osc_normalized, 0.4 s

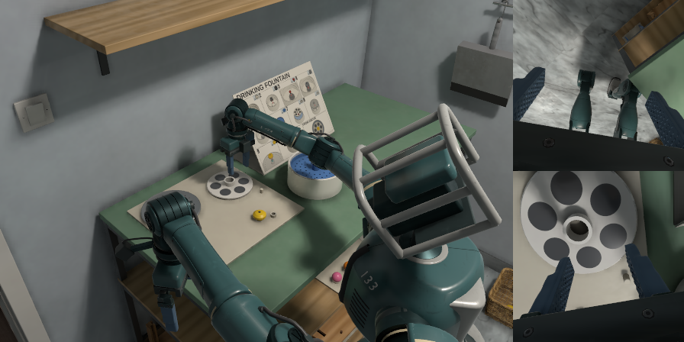R 495 -550 88, 0 2 -100, -60 -80 -2, 57. L 471 142 269, 0 0 -100, 0 -100 0, 110. Base. Camera 244 676 964, 12 -80 -58, -99 -15 0

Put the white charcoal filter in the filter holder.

[0.164, 0.037, -0.120, -0.011, 0.004, 0.056, -0.03, 0.000, 0.000, 0.000, 0.000, 0.000, 0.000, -1.00, 0.000, 0.000, 0.000]
